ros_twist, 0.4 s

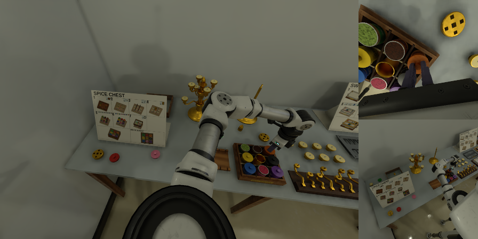R 598 -481 79, 0 1 -100, 61 -79 -1, 14. Base. Head 0 48. Camera 249 0 695, 67 0 -74, 0 -100 0

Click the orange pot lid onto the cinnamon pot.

twist: {linear: {x: 0.000, y: 0.000, z: 0.002}, angular: {x: 0.00, y: 0.00, z: 0.00}}
gripper: {position: 0.030}
cmd_vel: {linear: {x: 0.000, y: 0.000}, angular: {z: 0.000}}
head: {pan: 0.00, tilt: 0.00}
